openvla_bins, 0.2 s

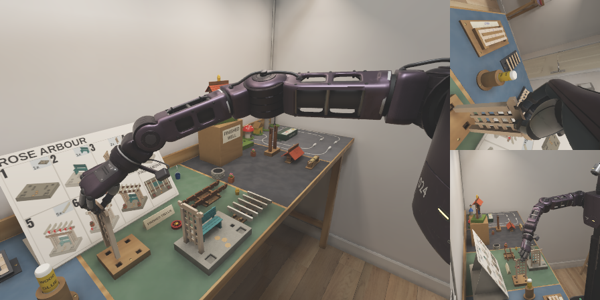R -277 124 506, -38 70 60, -64 27 -72, 1, tips 13 32 104, 21 46 105, 5 46 105, -9 35 47, -17 32 45. Base. Camera 471, -3 -93 -38

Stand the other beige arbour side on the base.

130 122 126 128 128 128 1 128 128 128 128 128 128 128 128 128 128 128 128 128 128 128 128 128 128
